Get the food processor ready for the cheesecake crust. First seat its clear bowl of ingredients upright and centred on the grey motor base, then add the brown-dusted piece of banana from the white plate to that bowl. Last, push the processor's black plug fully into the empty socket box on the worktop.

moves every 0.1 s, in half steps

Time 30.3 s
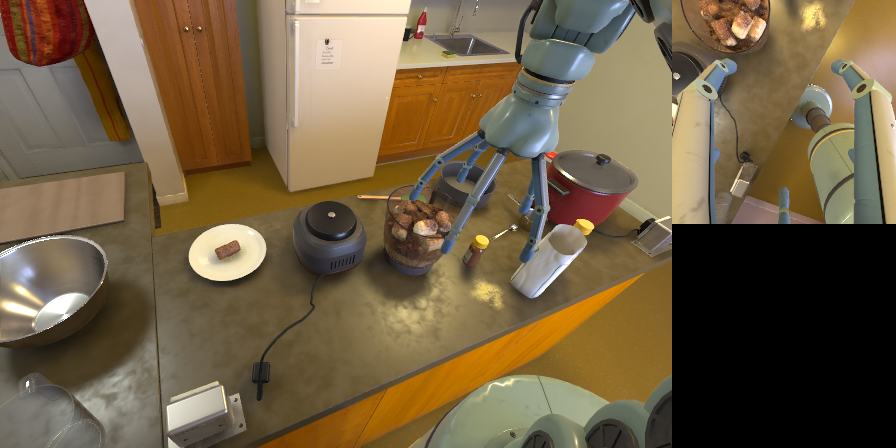C545 R565588347500600500492500400182t500400692i595469692m559581692r441581692l405469692e540493304

hold
R500504500
R500516500e500518500
R500534500e500534500
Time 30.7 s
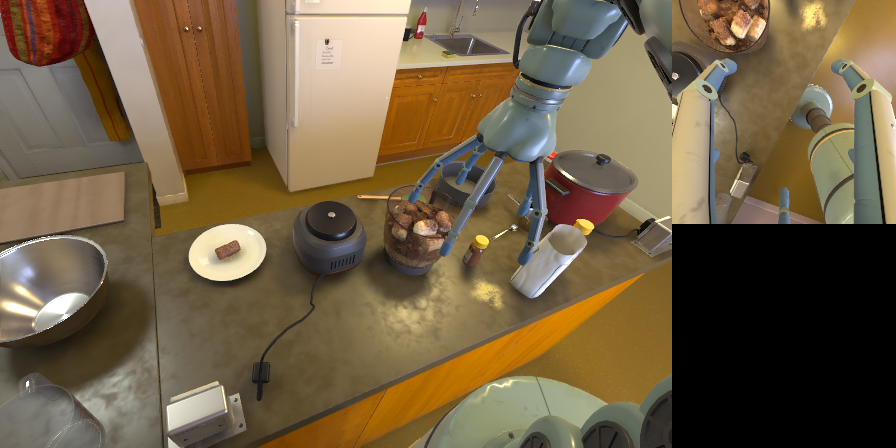C545 R565590347500600500492500400182t500400692i595469692m559581692r441581692l405469692e540494304

R500548500e500546500
R500556500e499550502
R500554500e499550502
R500546500e498546499
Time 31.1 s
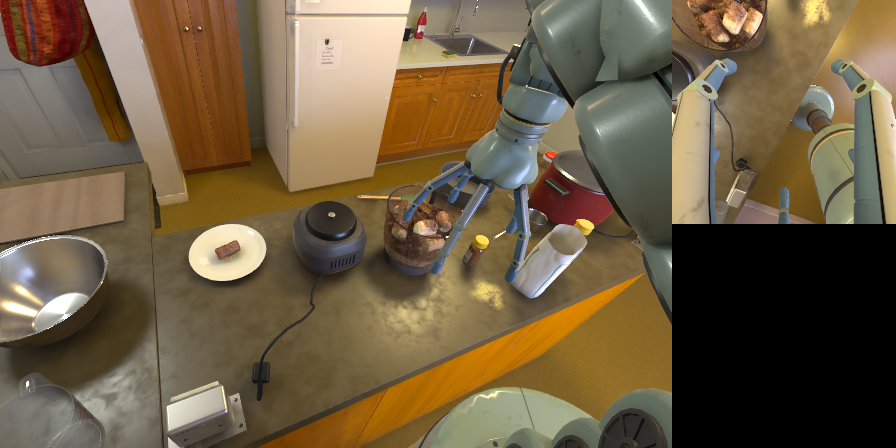C545 R565600347500600500492500400182t500400692i595469692m559581692r441581692l405469692e540504305

R500540500e498542499
R500540500e500540500
R500538500e501540498
R500530500e501536496
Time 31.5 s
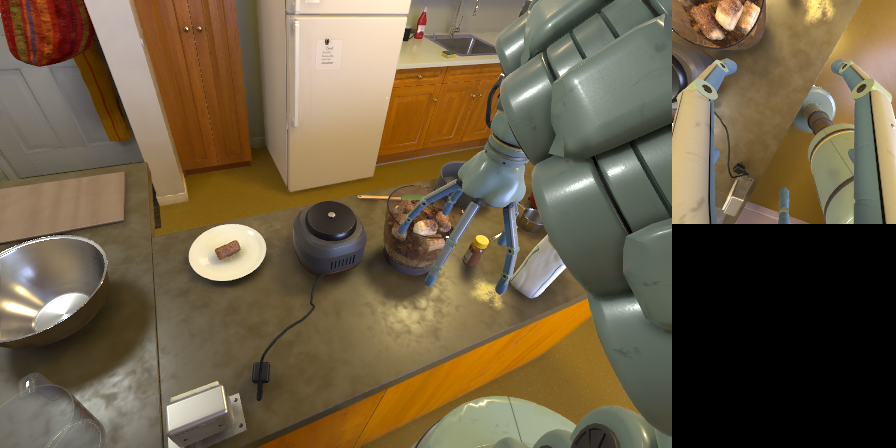C545 R565609347500600500492500400182t500400692i595469692m559581692r441581692l405469692e540513305

Re501522496
R500504500
hold
hold
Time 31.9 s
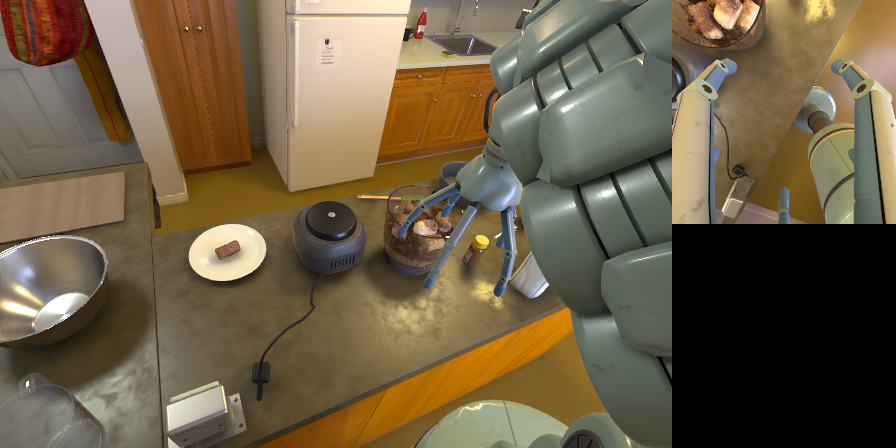C545 R565610347500600500492500400182t500400692i595469692m559581692r441581692l405469692e540516304

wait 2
Rt500499499i501500499m501501499r499501499l499500499
Rt500492496i508497496m505507496r495507496l492497496
Rt500483489i517494490m511515490r489515490l483494490
Rt500476484i523493486m514519486r486519486l477493486
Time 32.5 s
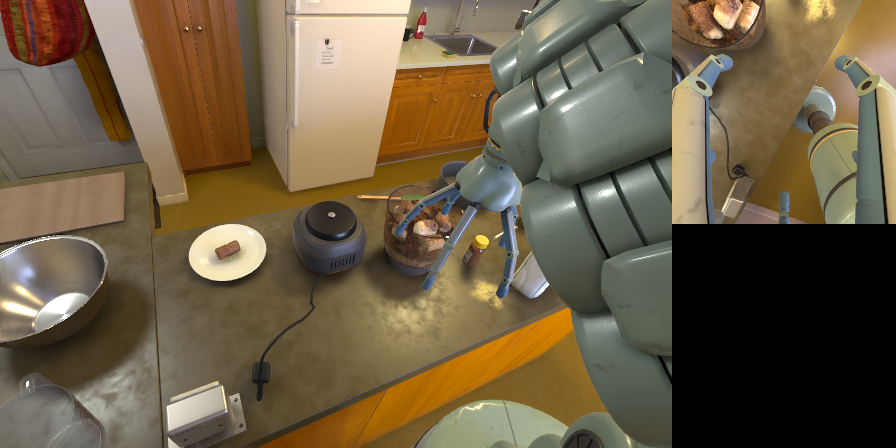C545 R565610347500600500492500400182t500391687i603467687m564588687r436588687l397467687e540516304

Rt500481485i519494487m512516487r488516487l481494487
hold
Rm503504496r497504496
Rt500500499
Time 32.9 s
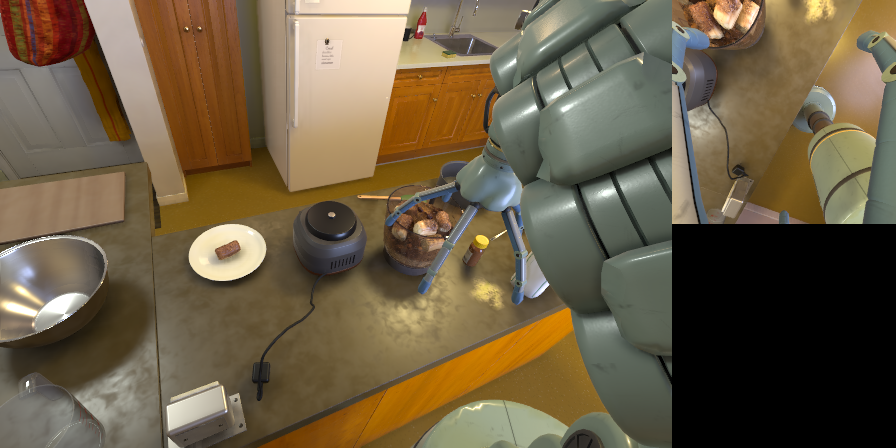C545 R565610347500600500492500400182t500372672i622461675m575604674r425604674l378461675e540516304

hold
R500502506500504500500
R503506519501510502500
R509514537503516503500
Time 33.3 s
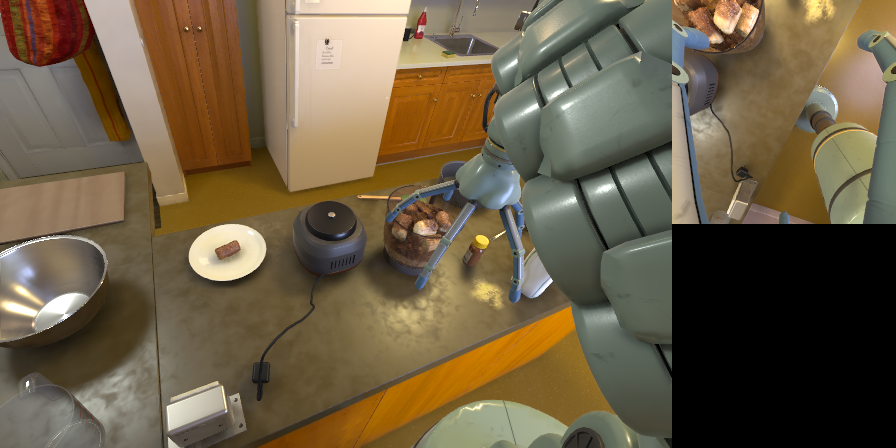C545 R565611349500600500489500401182t500373671i622460675m576604674r424604674l378460675e541516306

R513520553507524504500
R514522566509532506500
R514524572509536506500
R517526577509536506500
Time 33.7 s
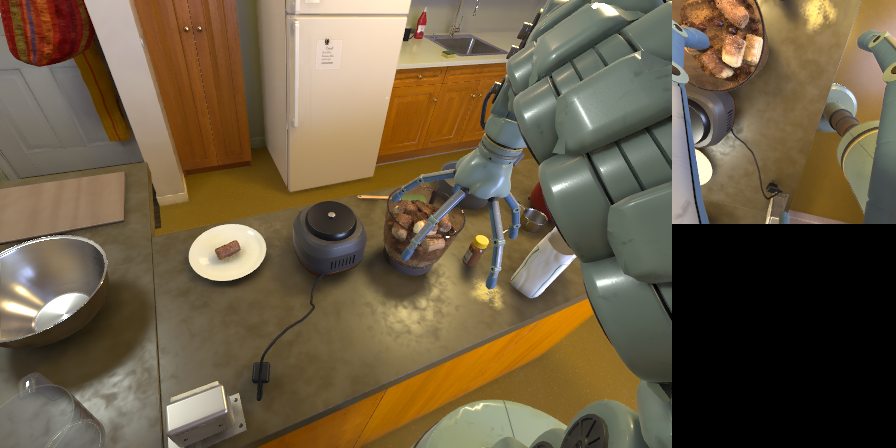C545 R568616363496600505465504406182t500373671i622460675m576604674r424604674l378460675e549519314

R517528577509536506500
R516526579511536507500e547518541
R516526579511538505500
R515526578511538507500
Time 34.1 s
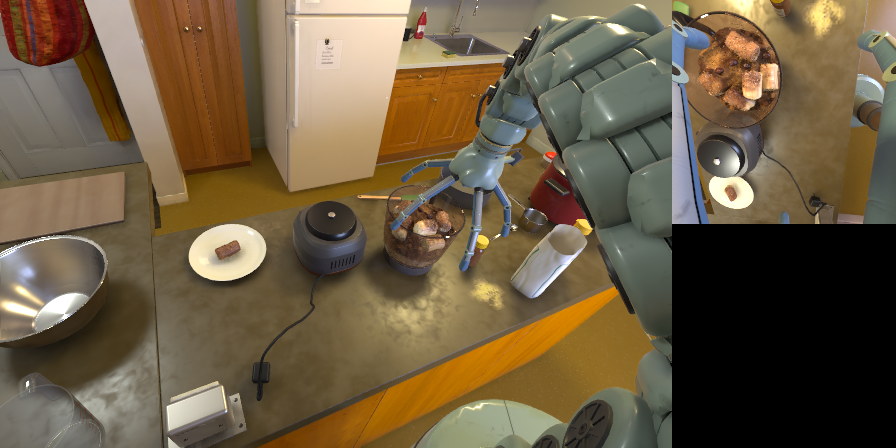C545 R571621380494599512442506419182t500373671i622460675m576604674r424604674l378460675e559524323

R515528576511538507500
R516526579513536506500
R516528579511536505500e537528539
R513526576511536507500
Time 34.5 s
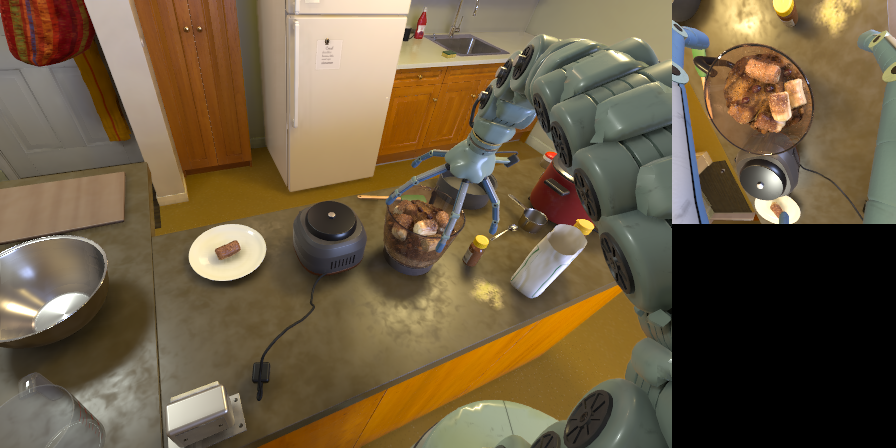C545 R575627396494598519423508437182t500373671i622460675m576604674r424604674l378460675e568531332

R513528570509534506500
R511518559509528504500
R507514543508520502500
R505508528506512502500
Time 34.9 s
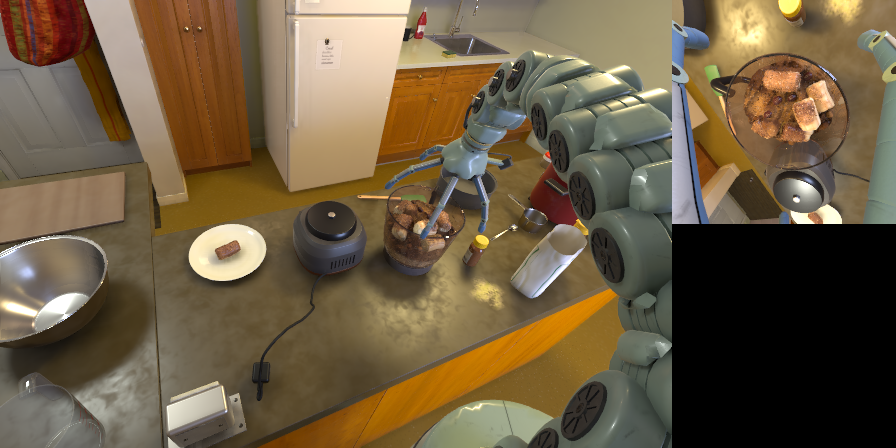C545 R577630408495597524412508452182t500373671i622460675m576604674r424604674l378460675e575538339

R503504513504506501500
hold
hold
hold
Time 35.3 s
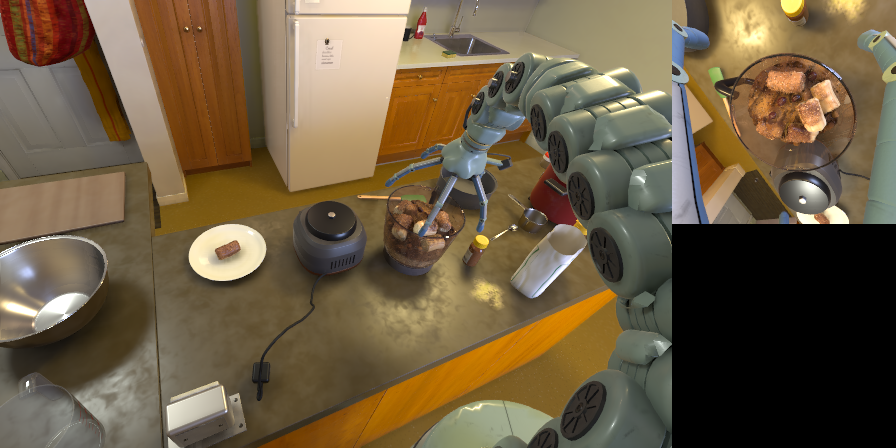C545 R577631409495597526412508454182t500373671i622460675m576604674r424604674l378460675e575539339

hold
hold
R496520501500502500500
R491540502500504500500
R489554503
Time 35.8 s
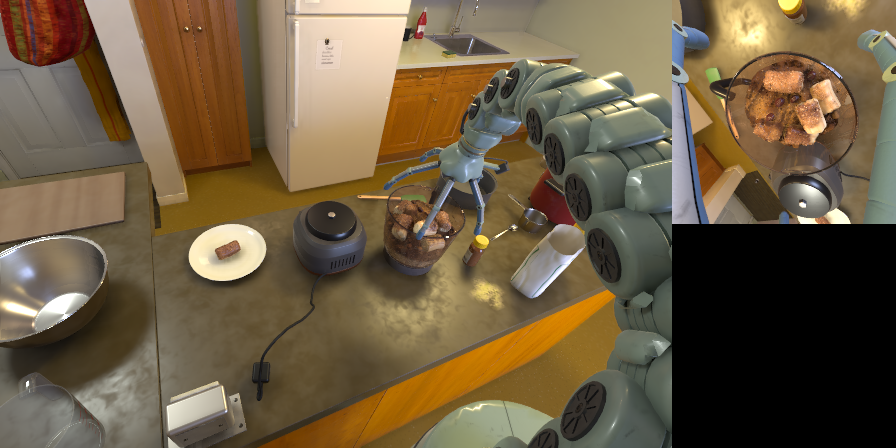C545 R577633409495597526411508455182t500373671i622460675m576604674r424604674l378460675e574541340

R492554506500502500500
R498554508
R498554508
R498554508
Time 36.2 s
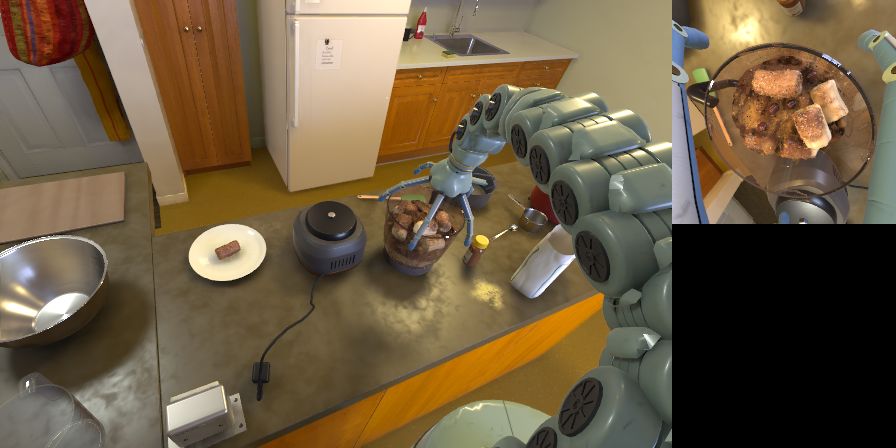C545 R575645410496597525411507456182t500373671i622460675m576604674r424604674l378460675e574548343

R498554508
R500548508
R499538504
R499522502
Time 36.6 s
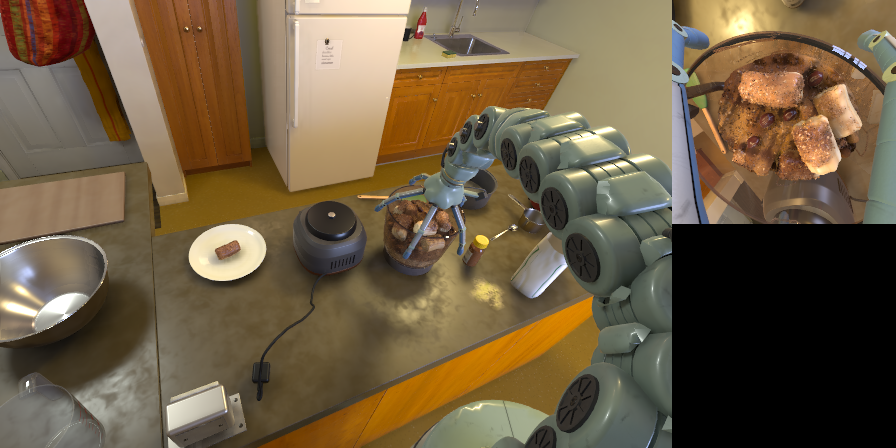C545 R575656411496597525411507456182t500373671i622460675m576604674r424604674l378460675e575555346

hold
hold
hold
hold
Rt500505505i495502502m496495503r504495503l505502502
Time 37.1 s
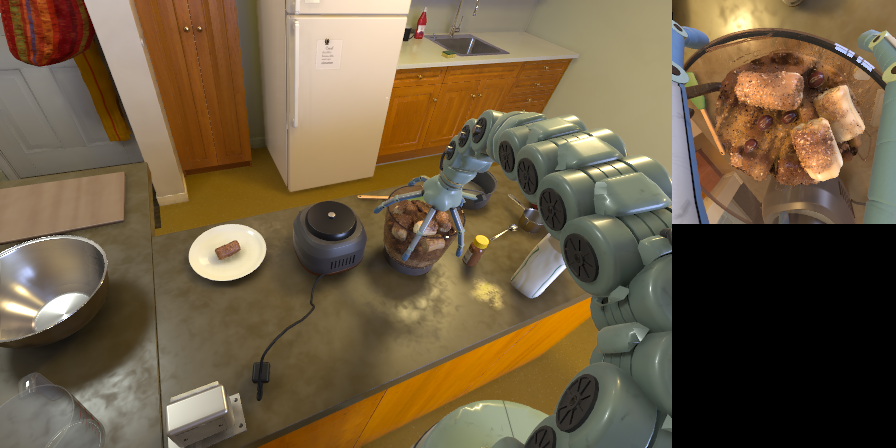C545 R575657412496597525411508456182t500373672i622461675m575604674r425604674l378461675e575555346

hold
Rt500505505i495502502l505502502
Rt500505504i496501503m497497502r503496502l505501503
Rt500505504i495501504m498497503r500501500l499500500
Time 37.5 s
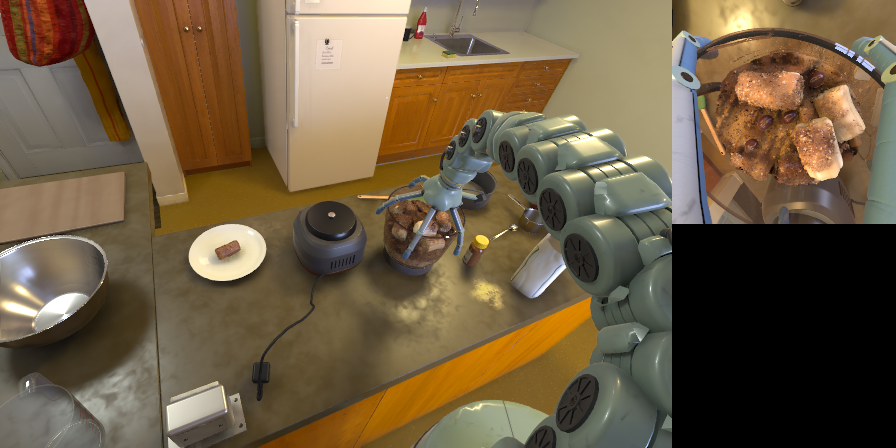C545 R575657412496597525411508456182t500379678i616462677m572599677r428599677l383462677e575555346

Rt500500499m498497502r499501499
Rt500499499i497501502m499499501
Rt500508503i490503504m493491505r507490505l511504505
Rt500508504i489504505m493491505l510503505
hold
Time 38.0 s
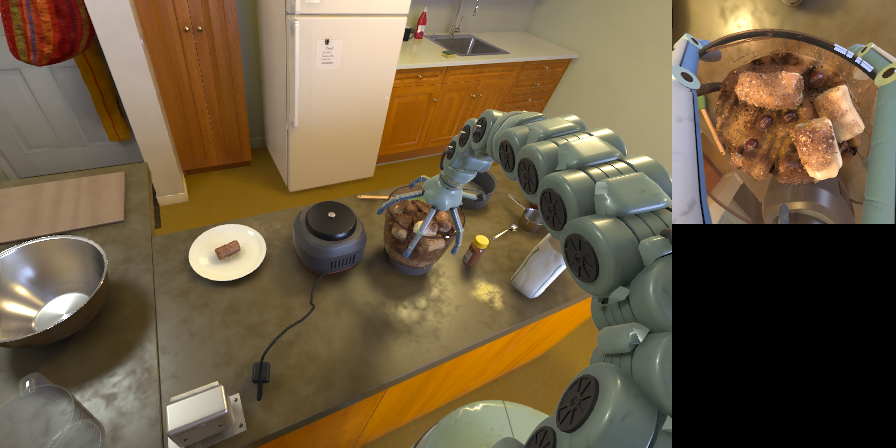C545 R575657411496597526410508456182t500383679i608465682m567593681r430596678l385462677e575555346

Rm497496502r503495503l509503504
Ri495501502l509503505
hold
Rt500505503i495501503r504494504l510503506
Ri495501503m497496503l511503505
Rt500506503i494501503m496495503r504493504l512503505
Ri492502503m496495503r504493504l512503505
Rt500507503i491502504r504492505l512503506
Rt499508504i491502504m495494504r505490506l514504507
Rt499509504i491501504m494492504r506489506l516505507
Rt499509504i489502505m493491505r507487507l518505508
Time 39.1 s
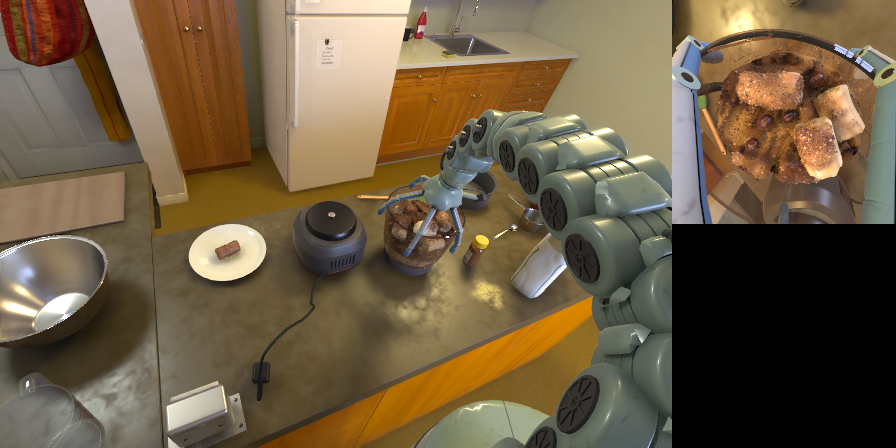C545 R575657412496596526410508456182t500385680i604466682m565589682r431595679l386463678e575555346

Rt499511505i488502505m492491505r508485507l520506509
R500504500498500499500t499511505i486503506m492491505r509484507l522506509
Rt499512505i485503506m491490506r509483508l524507510
Rt499513505i484503506m490489506r509482508l526508510
Rt499514505i483503506m489488506r509481508l528508510
Rt499515506i482503507m488487507r510479509l530509511
Rt499516506i482503507m488486507r511478509l532509512
Rt498516507i481503507m487486507r512476510l534510512
R500502500t498518507i479503507m486485507r512475510l536511512
R500496500t498519507i477503507m485484507r513473510l539512512
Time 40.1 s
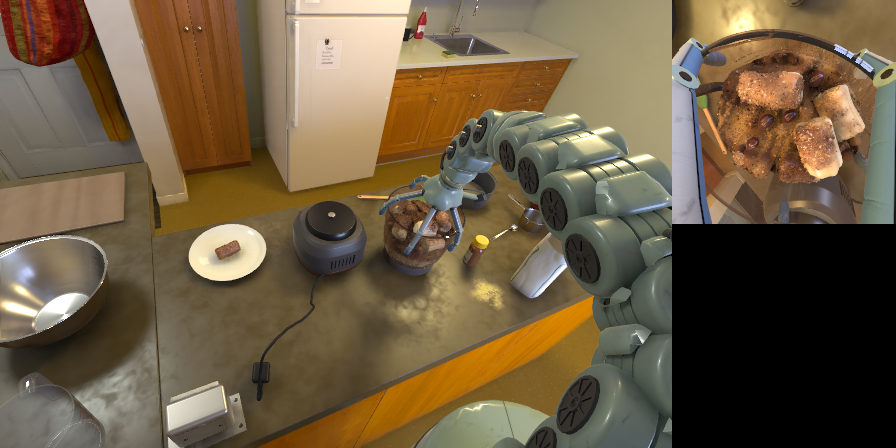C545 R575656412496596527410508456182t500389681i599468684m562585683r434591679l387463678e575555345

R500492500t498520508i477503508m485484508r514472511l541512513
R500488500t498521508i475503508m485484508r514470511l543513513
R501484498t498522508i473504508m484483508r515469511l545514513
R501480498t498523508i471504509m483482508r515468511l548514514
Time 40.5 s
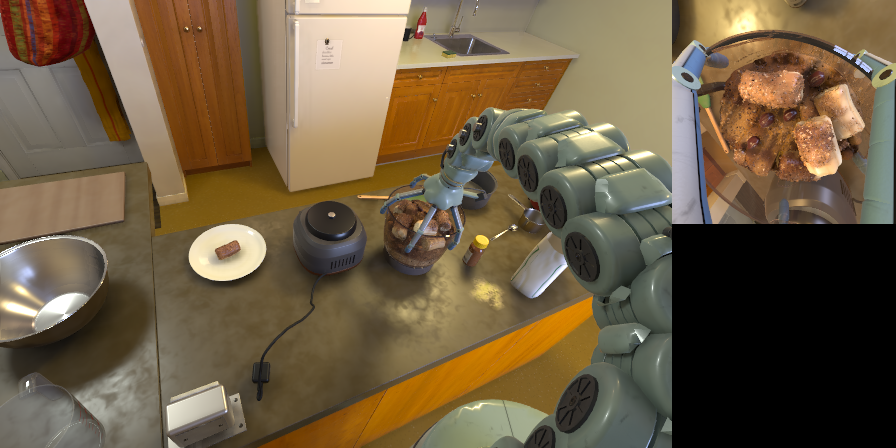C545 R575655412496596527410509456182t500392682i598468684m560583684r435590680l389464679e574554345

R499474498t498523507i470505508m482481507r516466510l550515513
R499472498t498523507i467505509m481480508r517464511l552516513
R500476500t498523507i464506509m479478508r519462511l553516512
Rt498524507i462507509m478476508r520460511l555517512
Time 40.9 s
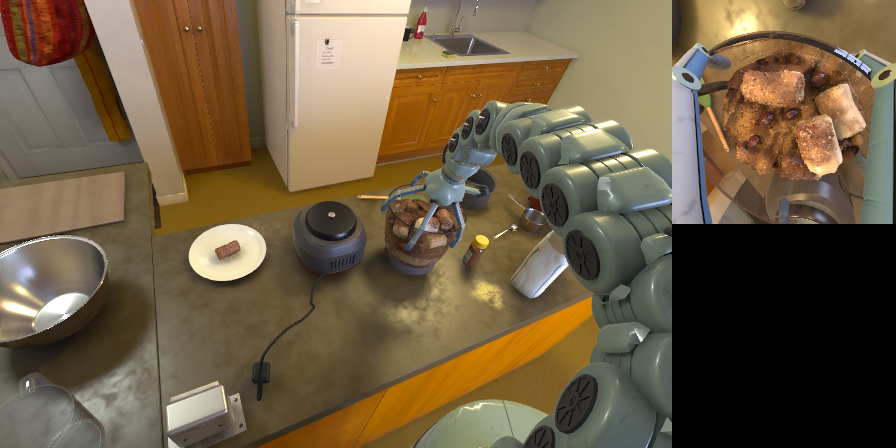C545 R575653412496597526410508456182t500394683i599468684m561584684r435589681l391464680e574552345

R501478498t498525507i460508509m477475508r521459511l557518512
Rt498526507i459508509m476473508r522457511l559518512
Rt498528508i457509509m475472509r523455511
R499490496t498529508i455509509m474471509r524454511l559518512
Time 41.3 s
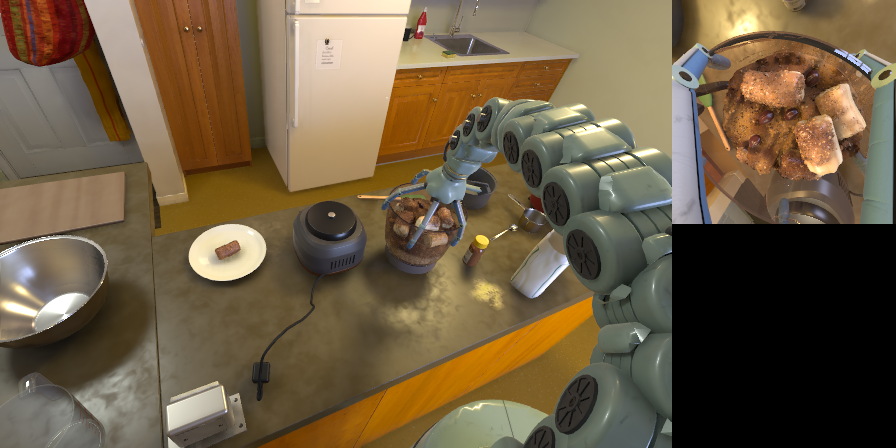C545 R575651412496597525410508456182t500394683i599468684m561584684r435589681l391465681e575551345

R499486498t498530508i454509509m472470509r525452511l560519512
R497470497t498531508i452510509m471468509r525452511l561519512
R496450499500498500500t498532508i450510509m470467509r526450511l562519512
R492424498500496500500t498533508i449511508m469466508r527449510l562520511
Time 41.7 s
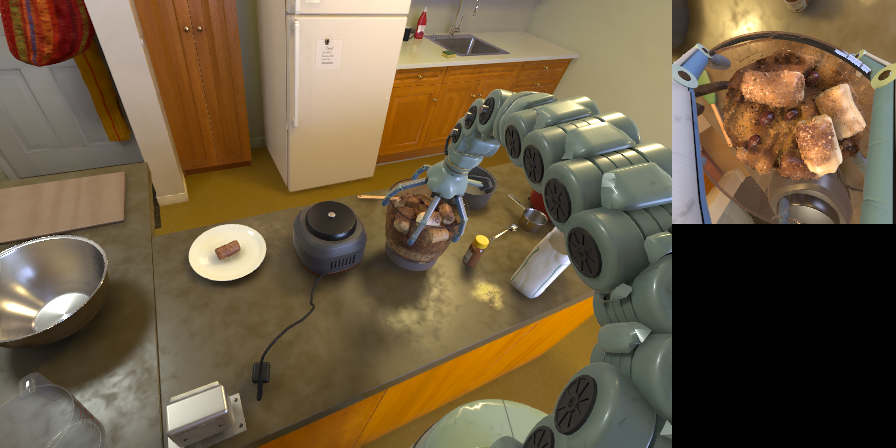C545 R574646412496597525411508455182t500394682i599468684m561583684r435589681l391465681e574549344

R490408497500496500500t498533508i449510508m469466508r527449510l562519511
R488396499502496501500t498533508i449510508m470467508r526449510l562519511
R484392498502494501500t498533508i449510508m470467508r526449510l562519511
R471394501502492501500t498533508i449510508m470467508r526449510l562519511
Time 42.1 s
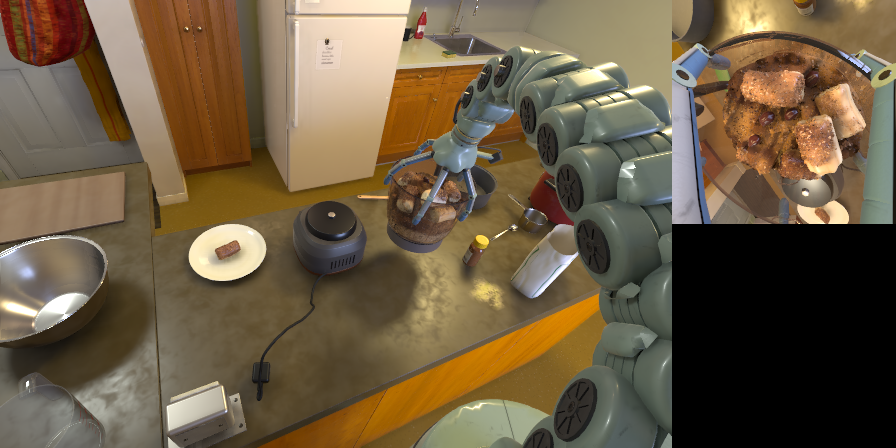C545 R571626412495596527413509452182t500394682i599468684m560583684r436589681l391465680e572538341

R457404497500492500500t497533508i450510508m470468508r526449510l562519511
R438422500499492502500t497533508i450510508m470468508r526449510l562519511
R423438500501492502500t497533508i450509508m470468508r525448510
R409462499501492502500t497533508i450509508m470468508r525448510e460492494
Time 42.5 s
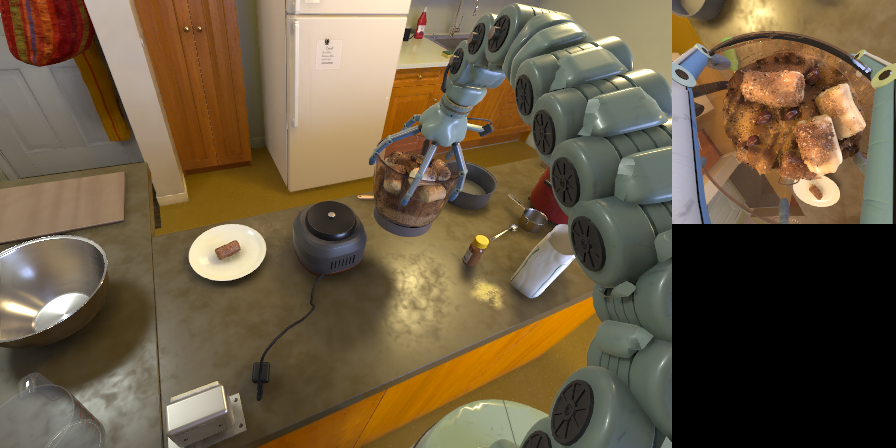C545 R558613412493596527415508447182t500394682i599468684m561583684r436589681l391465681e567531339

R405476498502490501500t497533509i450509509m470469509r525448511e457500499
R403486499502490501500t497533509i450509509m470469509r525448511e454506500
R403494499501492502500t497533508i450509508m470469508r525448510e453508504
R401496499501492502500t497534508i451508508m470470508r525448510l562519511e455514507
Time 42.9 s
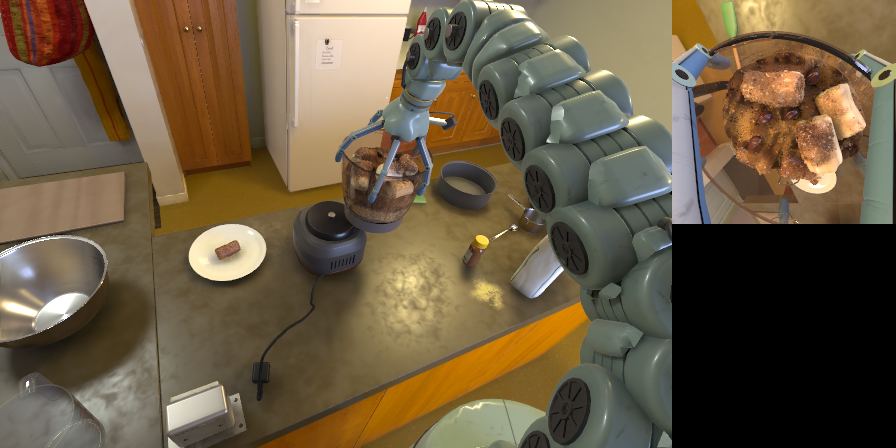C545 R537613412491596527419509442182t500394682i599468684m561583684r435589681l391465681e557533339

R403494499502490501500t497534508i451508508m470470508r525448510e455518507
R407492498502490501500t497533508i450508508m470470508r525448510e457516507
R414494496501492502500t497533508i451508508m471470508r524448510e461516508
R430498498501494502500t497533508i451508508m471470508r524447510e467516506
